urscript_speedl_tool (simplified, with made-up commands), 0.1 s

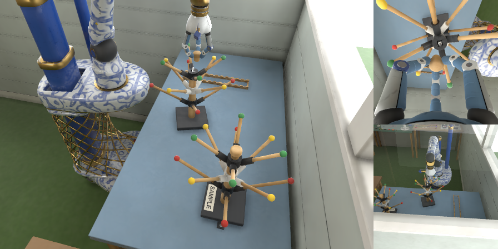R 45 498 871, -1 100 2, -81 -2 58, 26, tips 0 -20 146, 19 11 146, -17 10 146. Base. Camera 819, 1 71 70, 100 -1 0

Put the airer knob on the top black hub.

speedl(in_tool([0.073, -0.013, 0.008, 0.04, 0.03, -0.16]), a=5)
rq_move(236)
set_thumb([0.000, -0.019, 0.009])
set_index([0.029, 0.018, 0.019])
set_middle([-0.028, 0.018, 0.012])
set_base([0.000, 0.000, 0.00])
